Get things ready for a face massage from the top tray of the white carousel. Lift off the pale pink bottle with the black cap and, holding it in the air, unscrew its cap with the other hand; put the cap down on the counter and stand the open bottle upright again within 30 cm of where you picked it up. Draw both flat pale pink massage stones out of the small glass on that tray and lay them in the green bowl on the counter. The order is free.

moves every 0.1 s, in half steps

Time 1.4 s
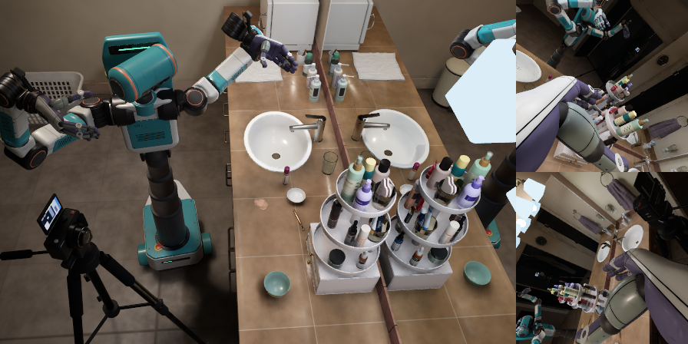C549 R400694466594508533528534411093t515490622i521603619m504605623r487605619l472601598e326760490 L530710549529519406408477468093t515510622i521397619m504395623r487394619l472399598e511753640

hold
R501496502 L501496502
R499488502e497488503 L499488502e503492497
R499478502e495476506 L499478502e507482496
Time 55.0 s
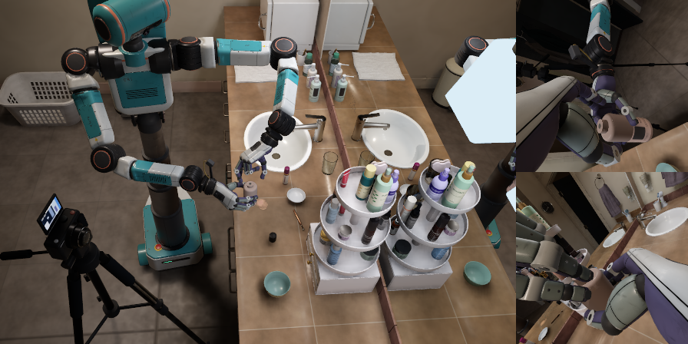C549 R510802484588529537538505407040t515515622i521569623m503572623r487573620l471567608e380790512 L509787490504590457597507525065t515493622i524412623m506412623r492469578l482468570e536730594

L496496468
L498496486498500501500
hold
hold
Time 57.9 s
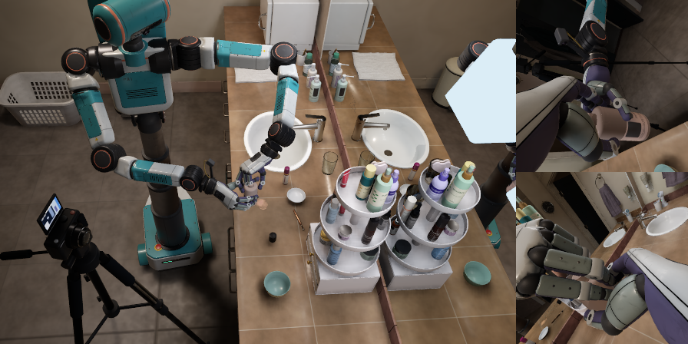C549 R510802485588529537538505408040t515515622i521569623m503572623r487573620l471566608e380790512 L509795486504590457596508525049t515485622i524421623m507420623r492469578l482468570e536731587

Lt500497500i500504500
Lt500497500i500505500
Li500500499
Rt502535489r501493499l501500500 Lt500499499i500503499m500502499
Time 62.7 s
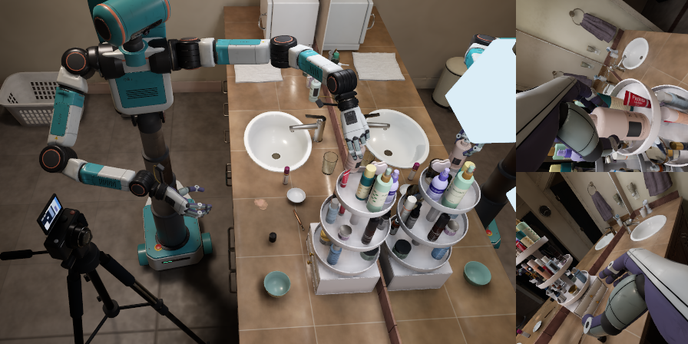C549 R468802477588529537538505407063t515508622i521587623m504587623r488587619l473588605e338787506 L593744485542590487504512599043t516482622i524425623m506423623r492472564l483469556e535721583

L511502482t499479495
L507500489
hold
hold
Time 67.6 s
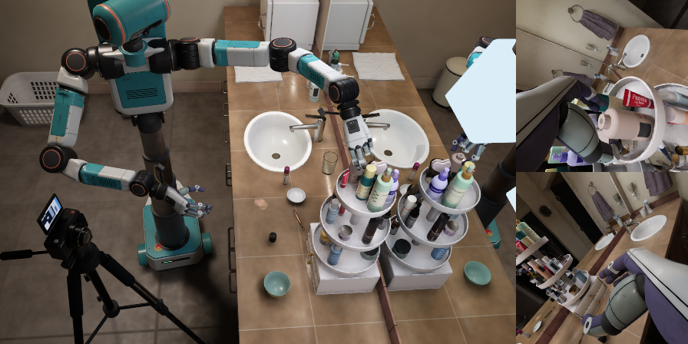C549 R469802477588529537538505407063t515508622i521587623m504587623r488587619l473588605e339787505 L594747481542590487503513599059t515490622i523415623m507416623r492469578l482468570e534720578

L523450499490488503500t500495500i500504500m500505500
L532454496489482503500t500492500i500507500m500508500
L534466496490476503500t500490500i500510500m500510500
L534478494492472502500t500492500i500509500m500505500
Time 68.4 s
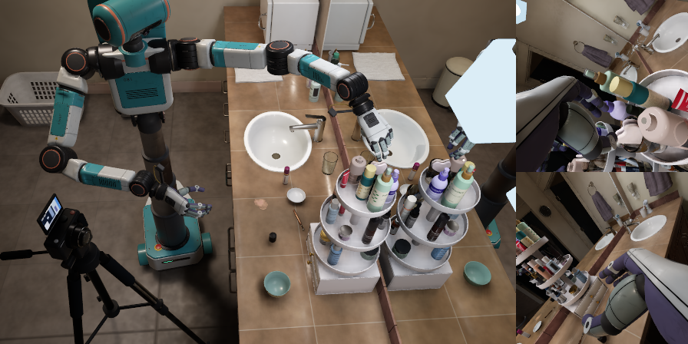C549 R469802477588529537538505407063t515508622i521587623m504587623r488587619l473588605e339787505 L607739479542591492473521594035t515478622i523428623m507428623r492468578l482468570e531716567

L514522498500496500500t500499500
L509518495
L504510499m500499500
hold
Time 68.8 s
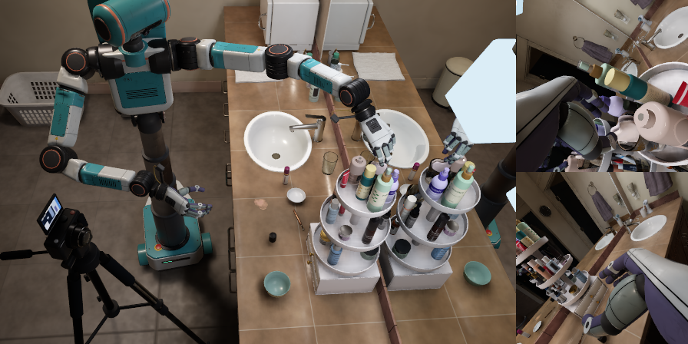C549 R469802477588529537538505407063t515508622i521587623m504587623r488587619l473588605e339787505 L609743478542591493471521593034t515477622i523428623m507428623r491468578l482468570e531718564

hold
hold
hold
hold
L498498499
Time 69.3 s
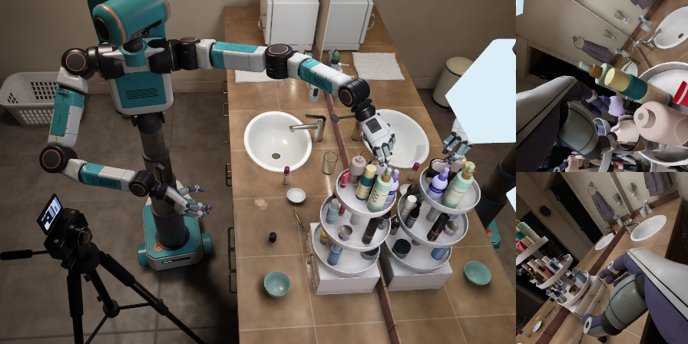C549 R469802477588529537538505407063t515508622i521587623m504587623r488587619l473588605e339787505 L609743478542591493471521593034t515477622i523428623m507428623r491468578l482468570e531718564

L497500497
hold
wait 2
Li500502500
L498504501500502500500t500497500i500503500m500503500
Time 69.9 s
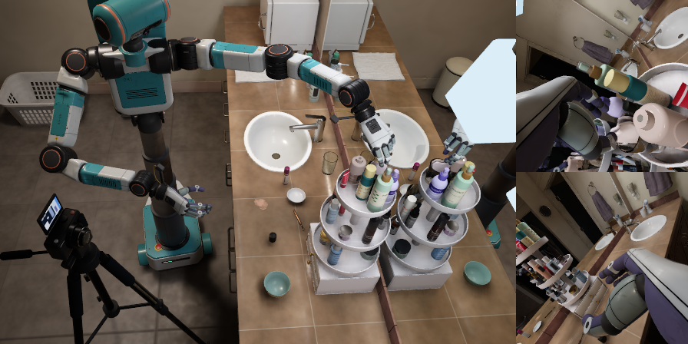C549 R469802477588529537538505407063t515508622i521587623m504587623r488587619l473588605e339787505 L609743477542591493471521593034t515477622i523429623m507428623r491468578l482468570e530718564

L500512500500506500500t500496500i500504500m500502500r500500499
L500522500500508500500t499500500i500501500m500501500
L501530502500508500500t500499500i500501500m500501500e504510507
L501528502500506500500i500499500e504506505
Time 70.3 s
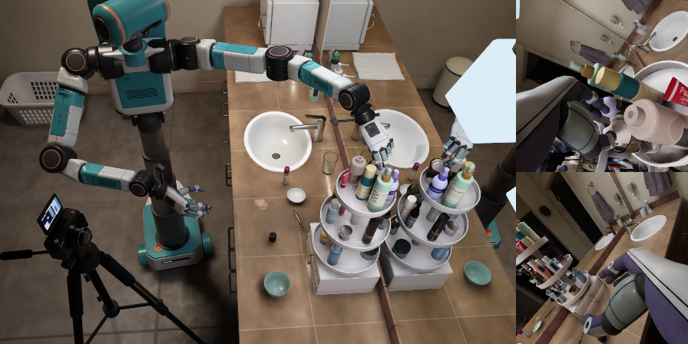C549 R469802477588529537538505407063t515508622i521587623m504587623r488587619l473588605e339787505 L609748477541591491476521595029t515475622i523432623m507430623r491468578l482468570e531720564

L499524502500504500500t500499500
L498518501
L500508500
L498502501
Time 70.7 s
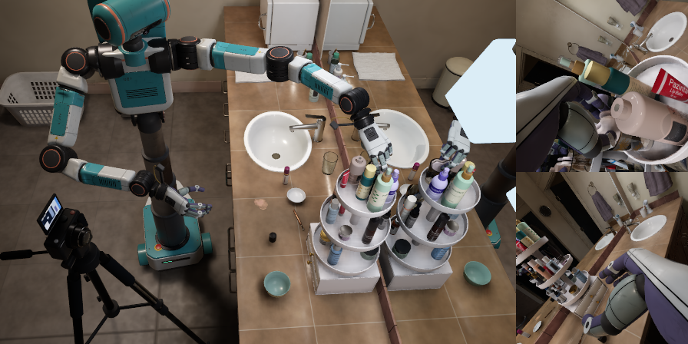C549 R469802477588529537538505407063t515508622i521587623m504587623r488587619l473588605e339787505 L609752477541591490478521595028t515474622i523431623m506431623r491468578l482468570e531721565

L498500501
Lt500497500i500505500m500503500
Lt500496500i500507499m500504500
Lt500496500i500507499m500504500
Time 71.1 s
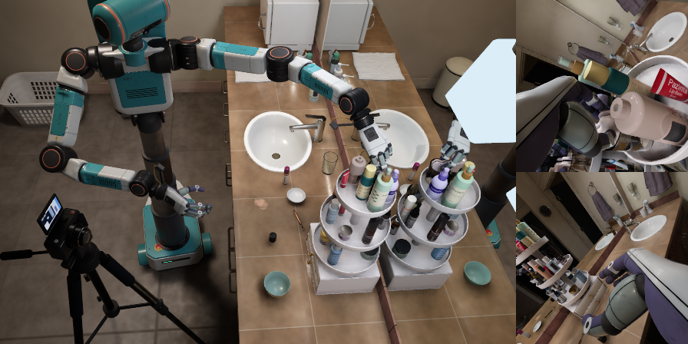C549 R469802477588529537538505407063t515508622i521587623m504587623r488587619l473588605e339787505 L609752477541591490478521595023t515472622i524435623m506433623r491468578l482468570e532721565

Lt500496500i500505499m500504500
Lt500496500m500504500
Lt500496500m500504500
Lt500496500m500504500
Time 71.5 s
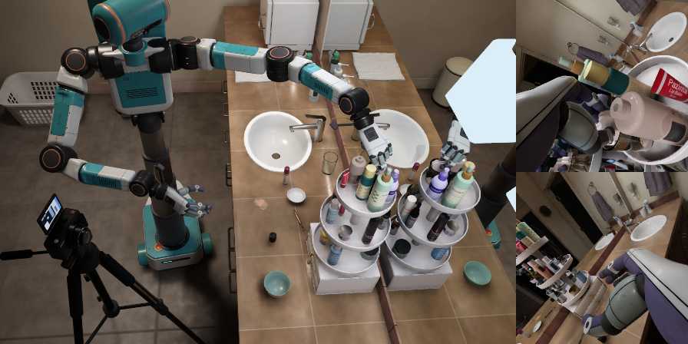C549 R469802477588529537538505407063t515508622i521587623m504587623r488587619l473588605e339787505 L609752477541591490478521595014t515468622i524440622m506438623r491468578l482468570e532721565

Lt500501500m500505500
Lm499500500
Lt500496499i500497501m500501500
Lt501489497i499500500m500503498r500501497l501500499
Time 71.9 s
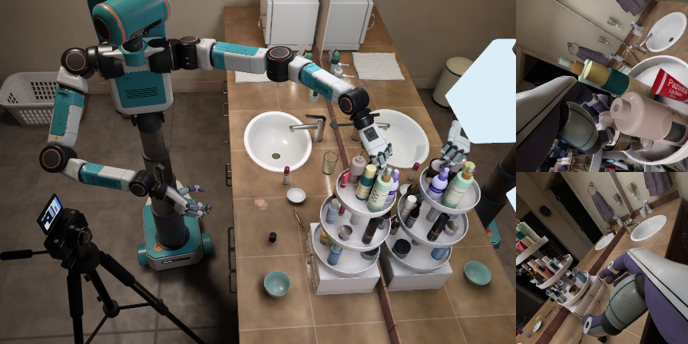C549 R469802477588529537538505407063t515508622i521587623m504587623r488587619l473588605e339787505 L609752477541591490478521595014t515468622i524439622m506440623r491468578l482468570e532721565

Lt501484495i499504499m500507497r501501496l501501496
Lt501483494i499508498m499510496r501501496l502501496
Lt501484494m499509496r500501496l502500496
Li499507498m499510495r500501496l502500496
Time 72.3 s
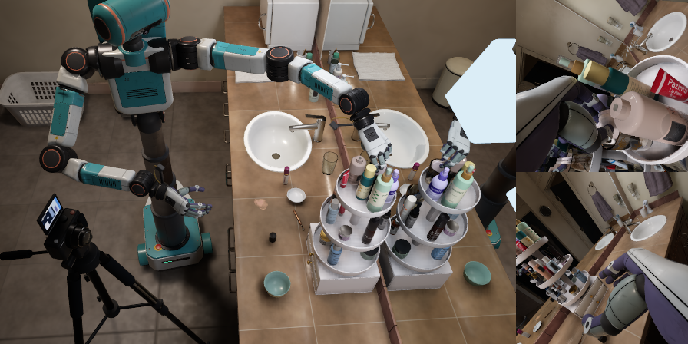C549 R469802477588529537538505407063t515508622i521587623m504587623r488587619l473588605e339787505 L609752477541591490478521595009t516464622i523439622m506441623r492469574l483469565e532721565

Lt501484493m500510496r500501496l501501496
Lm500509496r500501496l501501496
Lr500501496l500501496
Lr500501496
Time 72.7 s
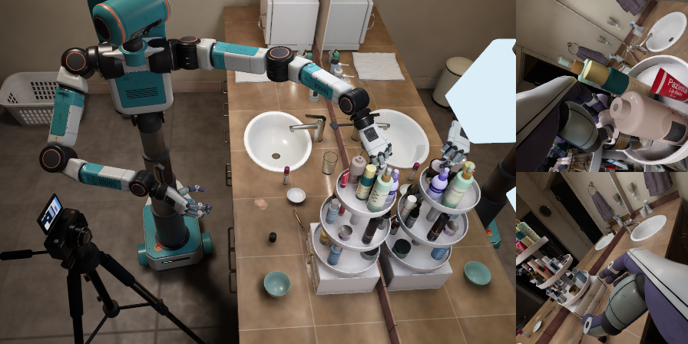C549 R469802477588529537538505407063t515508622i521587623m504587623r488587619l473588605e339787505 L609752477541591490478521595009t516464621i523440622m507441622r492471569l483470559e532721565

Lr500501496l500500498
Lr500500496l500499499
Lr500500496l500499499
hold
Lr500500497
Ll501500500
Lt500484494
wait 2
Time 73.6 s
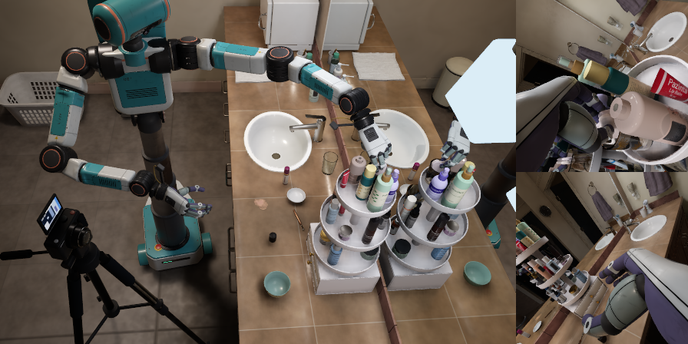C549 R469802477588529537538505407063t515508622i521587623m504587623r488587619l473588605e339787505 L609752477541591490478521595009t516465622i523440622m507441622r492472564l483469556e532721565

hold
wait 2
Li500506499
hold
hold
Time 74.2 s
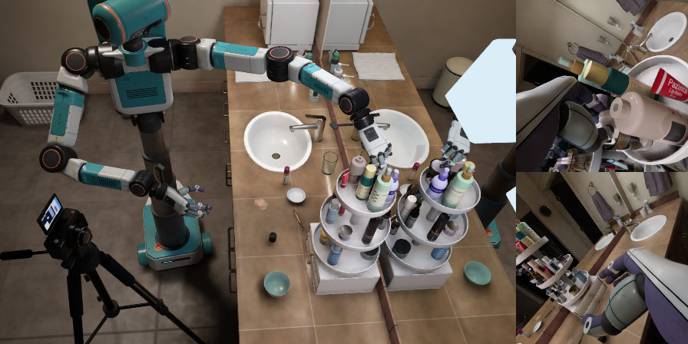C549 R469802477588529537538505407063t515508622i521587623m504587623r488587619l473588605e339787505 L609752477541591490478521595009t515465622i524440622m507441622r492472564l483469556e532721565

Lt500483493
Li499505499
Lt501483493
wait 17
L498496501
L498492501
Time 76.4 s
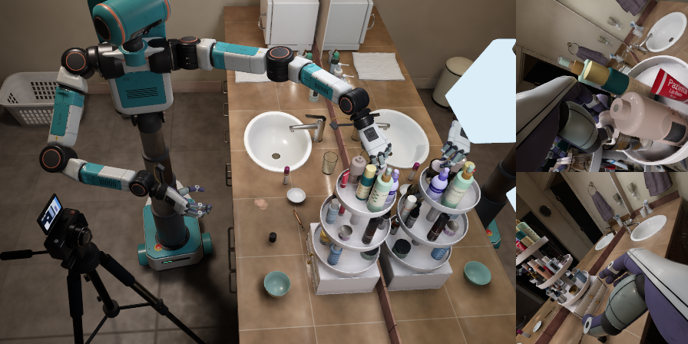C549 R469802477588529537538505407063t515508622i521587623m504587623r488587619l473588605e339787505 L609752477541591490478521595009t515465622i524440622m507441622r492472564l483469556e532721565

L499482502t502483493
L499470502
L499458504
L498448509
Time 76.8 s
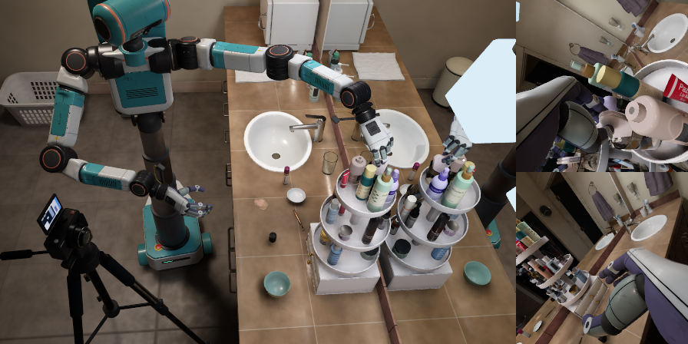C549 R469802477588529537538505408063t515508622i521587623m504587623r488587619l473588605e339787505 L609745478541591490477521595009t516465622i524440622m507441622r492472564l483469556e531719565

L496444507
L494444502
L497452503
L497466503
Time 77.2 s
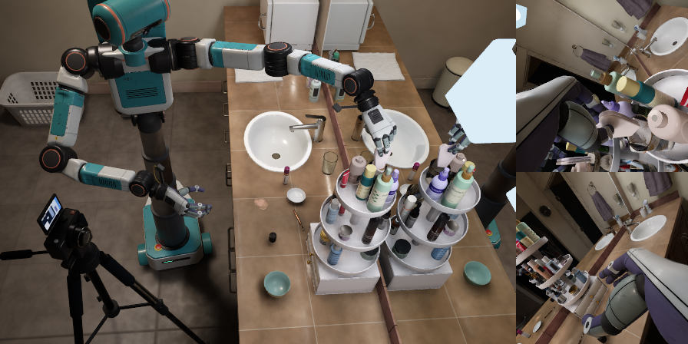C549 R468802477588529537538505407063t515508622i521587623m504587623r488587619l473588605e339786505 L608734479541591490478521595009t516465622i524440622m507441622r492472564l483469556e529714563

L499480504
L499492504
L501498504
R501498502
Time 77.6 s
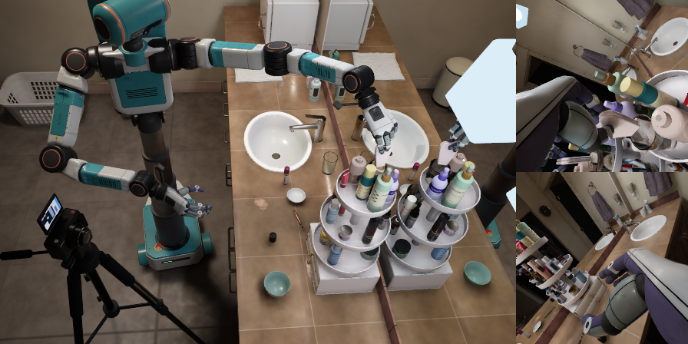C549 R469802477588529537538505407063t515508622i521587623m504587623r488587619l473588605e339787505 L609733479541591490478521595009t516465622i524440622m507441622r492472564l483469556e529713562

hold
hold
hold
hold
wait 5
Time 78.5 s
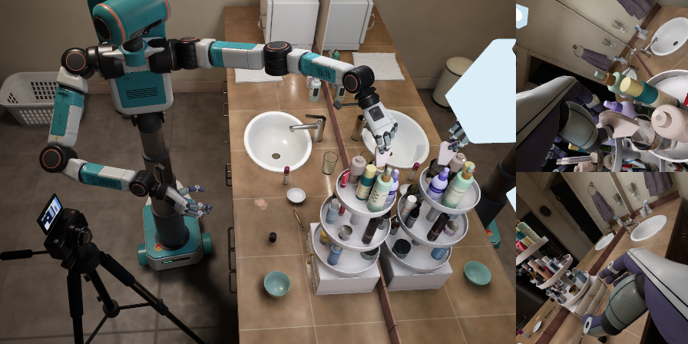C549 R469802477588529537538505407063t515508622i521587623m504587623r488587619l473588605e339787505 L609733479541591490478521595009t516465622i524440622m507441622r492472564l483469556e529713562

Lt501482493
hold
hold
L498496501
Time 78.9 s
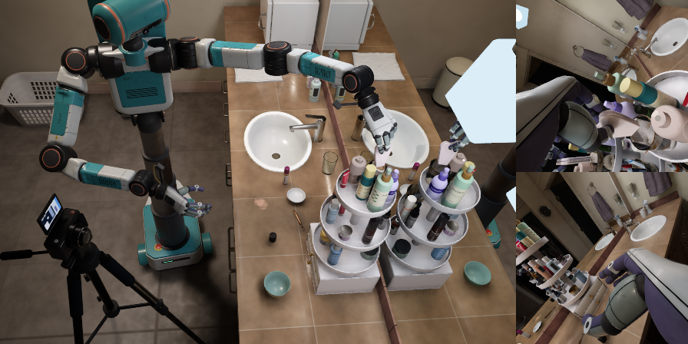C549 R468802477588529537537505407063t515508622i521587623m504587623r488587619l473588605e339787506 L608733479541591490478521595009t516465622i524440622m507441622r492472564l483469556e529713562

L500498500
R500500500 L501498502
hold
hold
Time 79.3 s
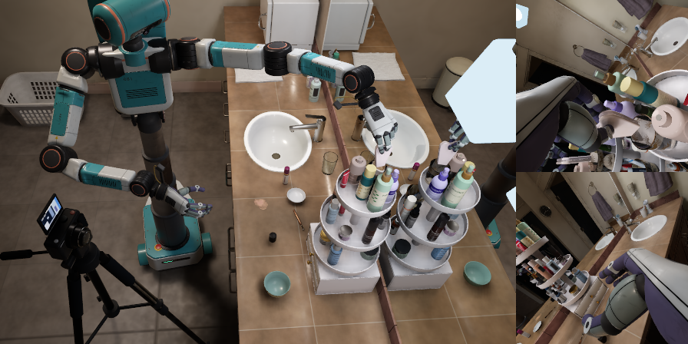C549 R469802477588529537538505408063t515508622i521587623m504587623r488587619l473588605e339786505 L609733480541591490478521595009t516465622i524440622m507441622r492472564l483469556e529713562

hold
L498498499m499508497
hold
hold
Lm499509496
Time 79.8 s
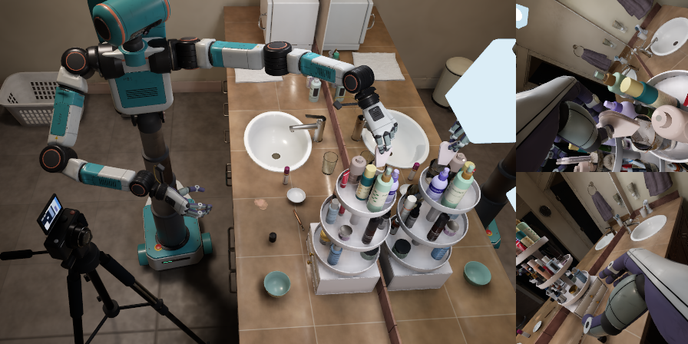C549 R469802477588529537538505407063t515508622i521587623m504587623r488587619l473588605e339786505 L608733479541591490478521595009t516465622i524440622m506441623r492472564l483469556e529713562

hold
hold
hold
hold
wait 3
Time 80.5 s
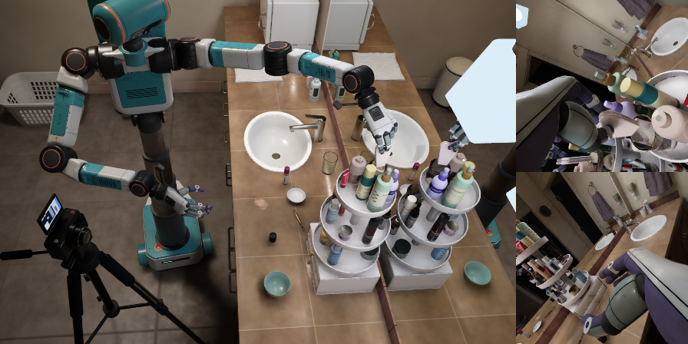C549 R469802477588529537538505407063t515508622i521587623m504587623r488587619l473588605e339786505 L608733479541591490478521595009t516465622i524440622m506441623r492472564l483469556e529713562

hold
hold
hold
hold
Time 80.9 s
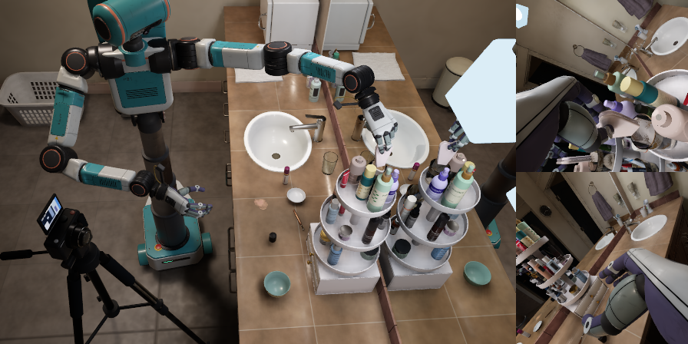C549 R469802477588529537538505408063t515508622i521587623m504587623r488587619l473588605e339786505 L609733480541591490477521595009t516465622i524440622m506441623r492472564l483469556e529713563

R498498501 L498498501
R498500499 L499500496t501483493
L497498497
hold
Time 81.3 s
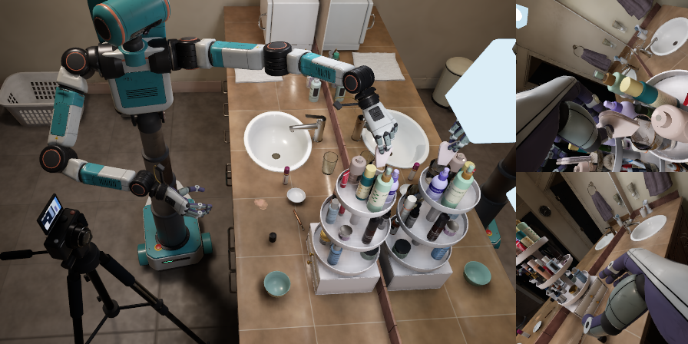C549 R469802477588529537538505407063t515508622i521587623m504587623r488587619l473588605e339787505 L608733479541591490478521595009t515465622i524440622m506441623r492472564l483469556e529713562

hold
R500498500
R501498502 L501498504
R501498502 Lm500508497
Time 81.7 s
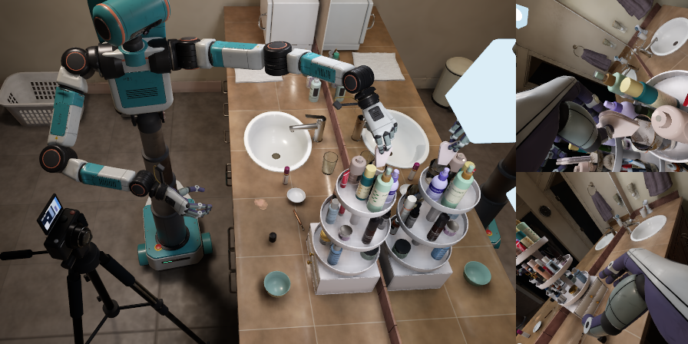C549 R469802477588529537538505407063t515508622i521587623m504587623r488587619l473588605e339787505 L609733479541591490478521595009t515465622i524440622m506441623r492472564l483469556e529713562

hold
Lt500483493
Lm500509496
hold
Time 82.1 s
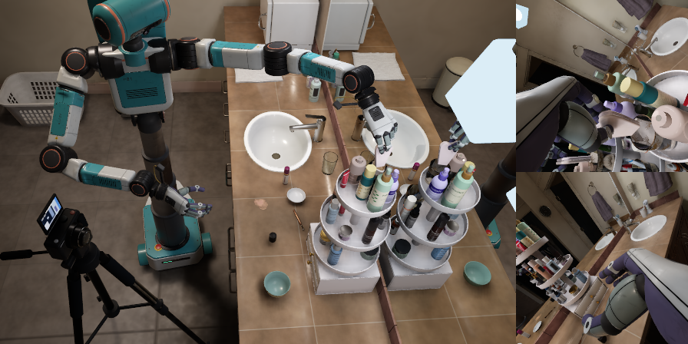C549 R469802477588529537538505407063t515508622i521587623m504587623r488587619l473588605e339787505 L608733479541591490478521595009t515465622i524440622m506441623r492472564l483469556e529713562

Lt501483493
Lm499509496
hold
hold
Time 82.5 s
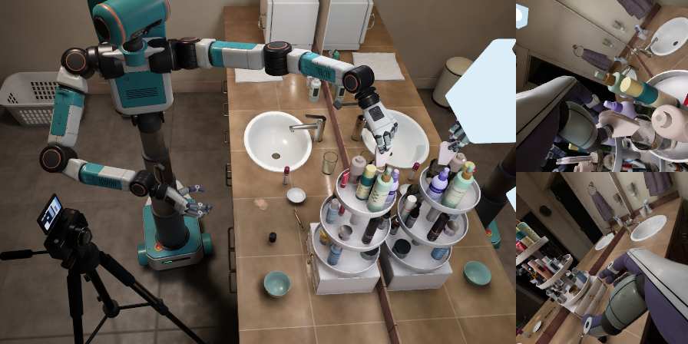C549 R469802477588529537538505407063t515508622i521587623m504587623r488587619l473588605e339787505 L609733479541591490478521595009t515465622i524440622m506441623r492472564l483469556e529713562

hold
hold
L497490503
L498484501
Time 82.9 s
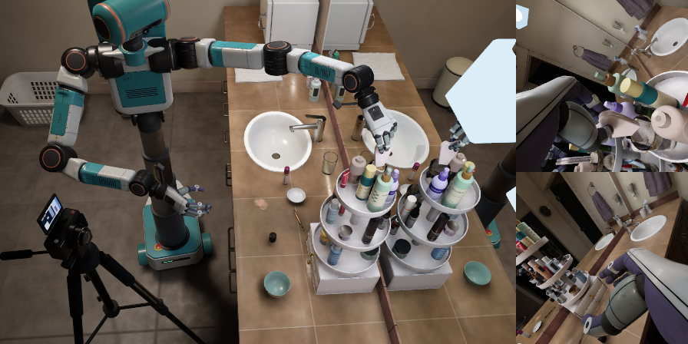C549 R469802477588529537538505407063t515508622i521587623m504587623r488587619l473588605e339786506 L608732479541591490478521595009t515465622i524440622m506441623r492472564l483469556e529713562

R500500500 L491472498
L482462497
L467462495
L452466492t502483493e508484533
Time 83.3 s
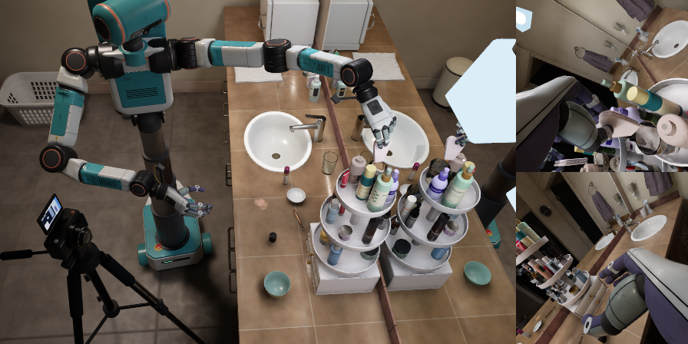C549 R469802477588529537538505408063t515508622i521587623m504587623r488587619l473588605e339786505 L604726478541591490478521595009t515465622i524440622m506441623r492472564l483469556e529711563

L438478487e510488541
L426490485
L418496483
L415498482
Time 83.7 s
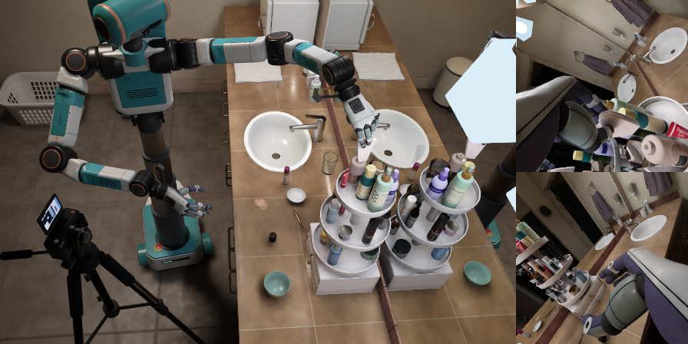C549 R469802477588529537538505407063t515508622i521587623m504587623r488587619l473588605e339787505 L589723475541590490478521595009t515465622i524440622m506441623r492472564l483469556e531710572

L418504483
L421514482496500501500
L429530480490500503500e506508521
L437548477487498504500e507516523
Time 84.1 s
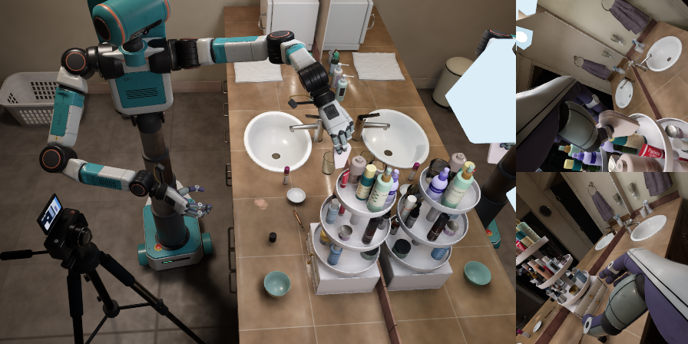C549 R469802477588529537538505407063t515508622i521587623m504587623r488587619l473588605e339787505 L572727470541590487477524594009t515465622i524440622m506441623r492472564l483469556e533711577

L447566476480496504500
L455584474476496503500
L459590475474496504500
L460592477475496501500
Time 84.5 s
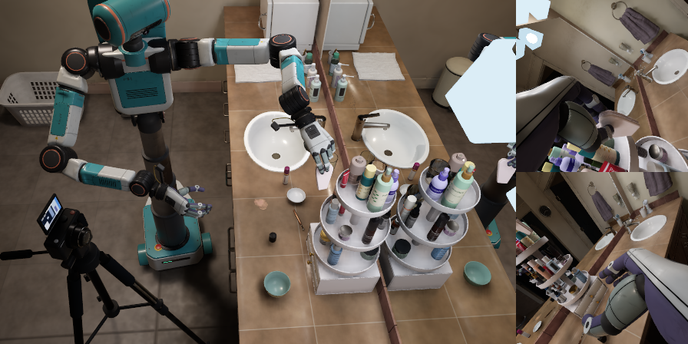C549 R469802477588529537538505407063t515508622i521587623m504587623r488587619l473588605e339787505 L561744464540588473474539588009t515465622i524440622m506441623r492472564l483469556e535719580

L463594480479496500500
L465596481480496498500
R499498502 L469598486484496494500e499526484
L471598486486496494500
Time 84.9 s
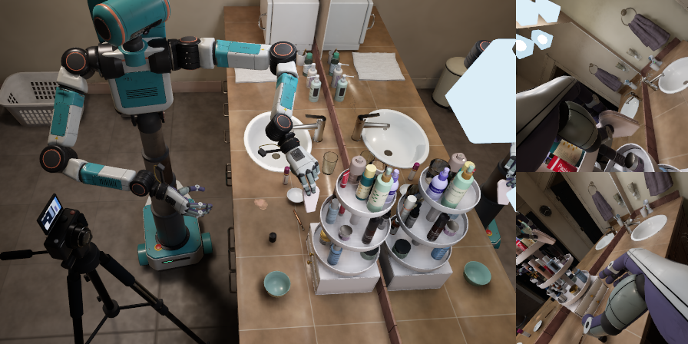C549 R469802478588529537538505408063t515508622i521587623m504587623r488587619l473588605e339787505 L554766459543582462472552581009t515465622i524440622m506441623r492472564l483469556e535726579

L471598481486496494500
L469600482488496493500
L471598486488496493500
L471598488488496493500e483546451
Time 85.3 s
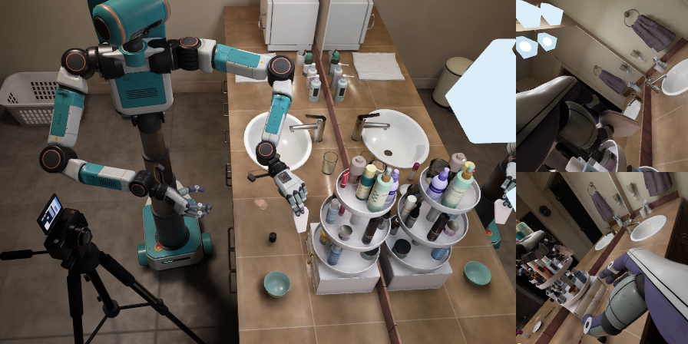C549 R469802477588529537538505407063t515508622i521587623m504587623r488587619l473588605e339787505 L547789455548576456473561575009t515465622i524440622m506441623r492472564l483469556e533736570

L471600486488496493500e478550448
L473600485488496493500e472556444
L473600487488494493500e467564445
L473598487488494493500e458570446
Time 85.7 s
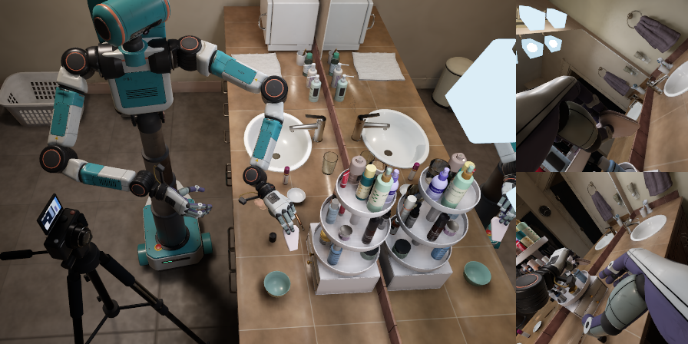C549 R469802477588529537538505407063t515508622i521587623m504587623r488587619l473588605e339787505 L541811451553569451473569568009t515465622i524440622m506441623r492472564l483469556e527749557

L471598488488496493500e451574448
L471594488488496493500e443578450
L476584489489496493500e442570459
L481568491492498494500i499504499e446560468
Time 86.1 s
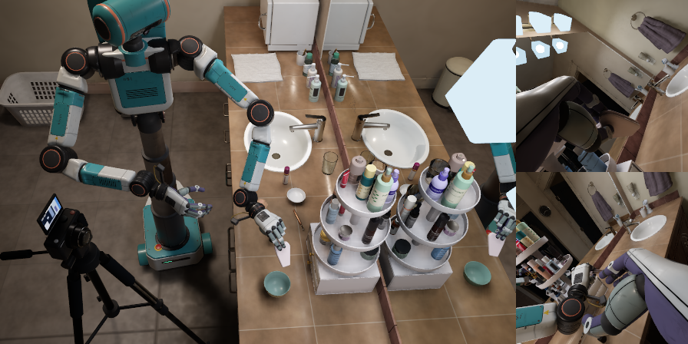C549 R469802477588529537538505407063t515508622i521587623m504587623r488587619l473588605e339787505 L536833448558561447475576560009t515465622i524440622m506441623r492472564l483469556e515765546

L486546496493498498500e460542479
L489526499496498499500
R500498500 L496512499i500505499
L502502499
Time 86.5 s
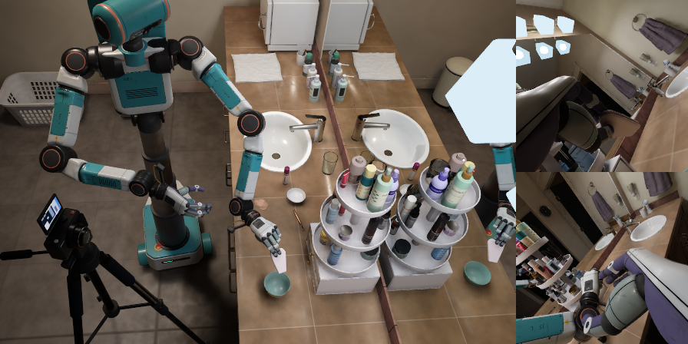C549 R468802477588529537538505407063t515508622i521587623m504587623r488587619l473588605e339787505 L533840447560559445476578557009t515465622i523440622m506441623r492472564l483469556e509772543

R501500502
hold
hold
hold
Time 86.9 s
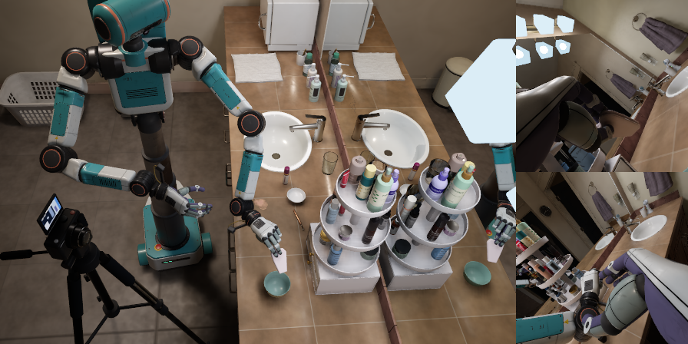C549 R469802477588529537538505408063t515508622i521587623m504587623r488587619l473588605e339787505 L534840447560559445476578557009t515465622i524440622m506441623r492472564l483469556e509772543

hold
hold
R498498501
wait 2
R499504502 L498502501e500514508
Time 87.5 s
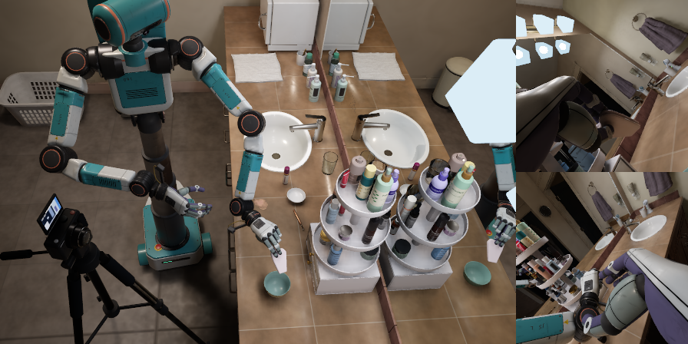C549 R469802477588529537538505407063t515508622i521587623m504587623r488587619l473588605e339787505 L534840447560559445476578558009t515465622i524440622m506441623r492472564l483469556e509772543

R499514502e502524508 L498514501e501540525
R500528500e503542510 L499528502e502564533
R500540500e503550510 L501540502e497574532
R500550500e503552510 L500550500e487580527
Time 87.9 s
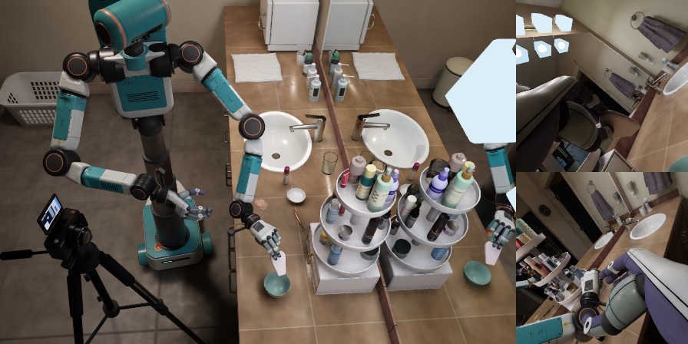C549 R469808477588529537538505408063t515508622i521587623m504587623r488587619l473588605e339794507 L533846447560559446475578558009t515465622i524440622m506441623r492472564l483469556e508784549

R498546501e502548508 L500544500e489570520
R498538501e501544504 L498536501e494558516
R501536502e501544504 L499534502e496554514
R501536504e501544504 L499536502e496554514
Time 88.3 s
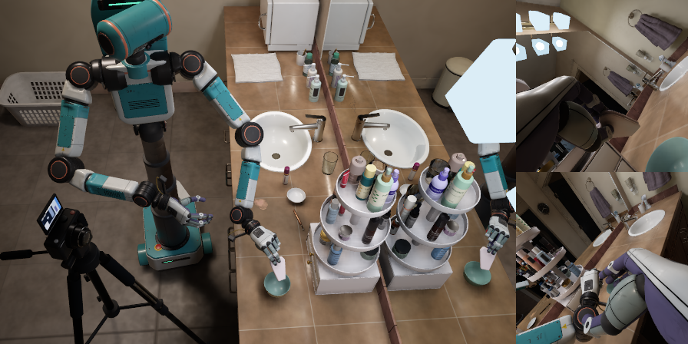C549 R469818477588529538538505408063t515508622i521587623m504587623r488587619l473588605e340805508 L534856447560559446475578558009t515465622i524440622m506441623r492472564l483469556e507799554

R500538500e501544504 L500538500e493556512
R498536499e499544504 L497536497e493556511
R498536501e499544504 L498534499e491556511
R498536501e501544504 L498534501e489558514
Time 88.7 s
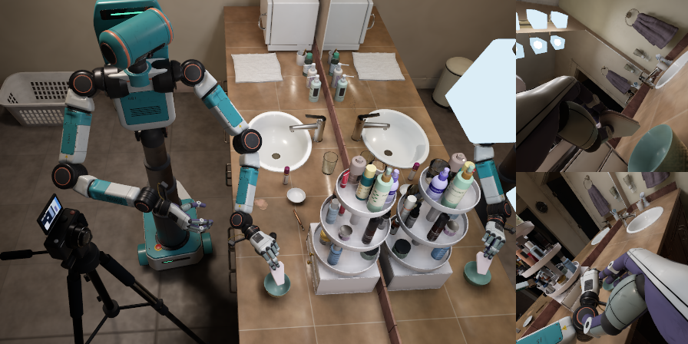C549 R469827477588529537538505407063t515508622i521587623m504587623r488587619l473588605e340815509 L533865447560559445476578558009t515465622i524440622m506441623r492472564l483469556e505811556

R500532500e501544504 L499534502e491560517
R501522502e502542501 L499522502m499510496e496556520
R501510504e503526503 L501506504e495536518
Le494514508
